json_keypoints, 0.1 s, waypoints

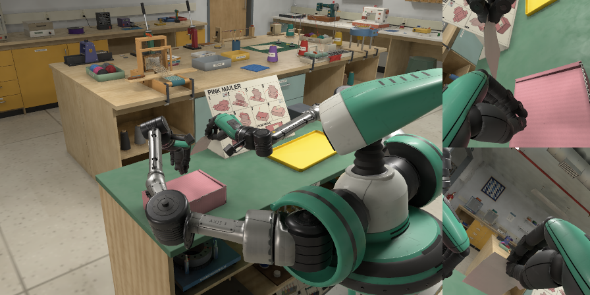R 601 20 240, 78 0 -63, 63 1 78, 0, tips 15 42 124, 20 52 125, 4 53 125, -12 48 120, -28 50 110. L 628 113 133, 2 -5 -100, -39 92 -6, 0, tips 15 -41 124, 21 -51 126, 4 -50 125, -12 -51 122, -27 -53 109. Base. Camera -276 752 734, 67 -60 -43, -66 -75 0
{"right": {"points": [508.0, 20.4, 315.0, 595.1, 20.1, 231.8, 607.6, 20.3, 247.4], "thumb": [15.1, 42.4, 124.2], "index": [20.1, 52.3, 125.3], "middle": [4.4, 53.1, 125.2], "ring": [-11.7, 47.8, 120.3], "little": [-27.8, 50.1, 109.6]}, "left": {"points": [625.9, 119.5, 252.5, 624.4, 122.1, 132.1, 632.2, 103.8, 133.2], "thumb": [14.8, -41.4, 124.1], "index": [21.3, -51.3, 125.9], "middle": [4.2, -49.6, 125.3], "ring": [-12.4, -51.1, 121.6], "little": [-27.3, -53.2, 109.4]}, "base": [0.0, 0.0, 0.000]}

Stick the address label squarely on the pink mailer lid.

{"right": {"points": [508.7, 19.1, 314.6, 595.8, 18.9, 231.5, 608.4, 19.1, 247.0], "thumb": [18.3, 59.1, 117.8], "index": [20.3, 40.0, 120.2], "middle": [4.4, 47.0, 122.0], "ring": [-11.7, 47.6, 120.2], "little": [-27.9, 50.8, 109.5]}, "left": {"points": [625.8, 117.4, 252.5, 624.2, 120.2, 132.2, 632.0, 101.9, 133.3], "thumb": [14.7, -44.5, 123.0], "index": [21.0, -48.0, 124.9], "middle": [4.4, -48.4, 124.3], "ring": [-12.4, -51.0, 121.6], "little": [-27.4, -53.1, 109.4]}, "base": [0.4, 20.9, -0.008]}
